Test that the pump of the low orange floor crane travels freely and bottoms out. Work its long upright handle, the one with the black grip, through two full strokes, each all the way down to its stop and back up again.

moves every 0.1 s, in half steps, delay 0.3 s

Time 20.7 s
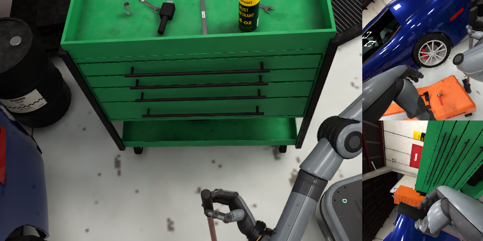C561 R490759327407463503496518598020t516524624i525561624m506561623r486558621e575725355 L552748256500600500596500529096t517513622i529394623m506393625r482393621e645750233

Rt500499500i500500499m500500499r500501500
R503500493t500498500i500501500m500501500 L501502498
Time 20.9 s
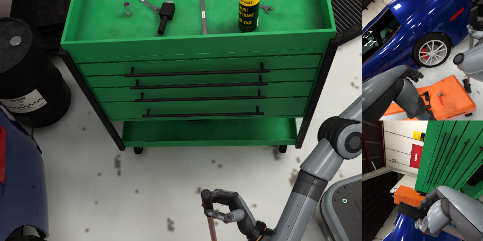C561 R490759327407462503496518598020t516524624i525561624m506561623r486559621e575725355 L552748255500600500596500529096t517513622i529394623m506393625r482393621e645750233

Rt500497500i500501500m500501500r500501499
R504500495t500497500m500501500r500501499
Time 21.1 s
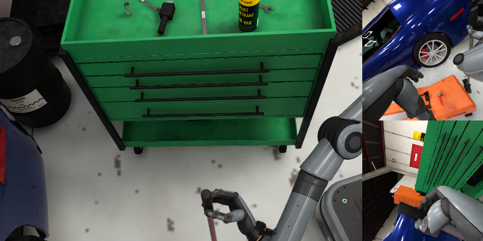C561 R490759327407462503496518598021t516524624i525562624m506562624r486559621e575725355 L552748256500600500596500529096t517513622i529394623m506393625r482393621e645750233

R503502497t500495500i500504500m500504500r500504499
R505502498t500493500i501511500m500510500r499511499
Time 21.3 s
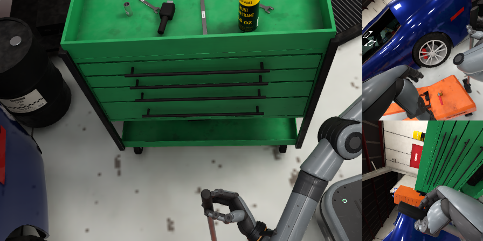C561 R491759327407463503495518598025t516523624i525565625m506564624r486562622e575725355 L552748255500600500596500530096t517513622i529394623m506393625r482393621e646750233

R511504500t501490500i502518500m500516500r498518499
R523508501t501489500i502517500m500518500r498523499
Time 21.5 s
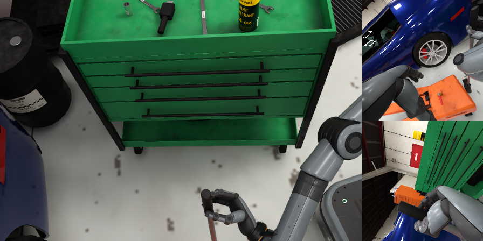C561 R491759326407462502495518598028t516521624i525566625m506566624r486564621e575725355 L552748255500600500596500530096t517513622i529394623m506393625r482393621e646750233

R540516503i501510500m500511500r499514500
R561526503t500496500i500503500r500505500
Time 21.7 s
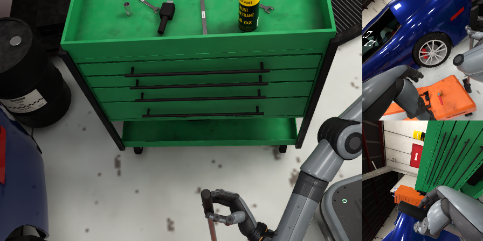C561 R491759326407463502495518598035t516519624i526570625m506569624r486567621e575725355 L552748255500600500596500530096t517513622i529394623m506393625r482393621e646750233

R575530502r500499501
R569526500
